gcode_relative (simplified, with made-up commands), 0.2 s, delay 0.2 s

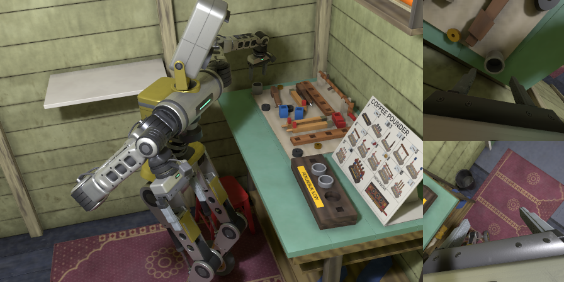R 336 -471 362, 42 0 -91, 0 -100 0, 110. L -33 751 111, -14 8 -99, -46 -89 0, 74. Base. Camera 854 -1163 1162, -44 70 -57, 87 49 -7

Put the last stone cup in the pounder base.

T2 G91 G1 X0.5 Y0.0 Z-3.2
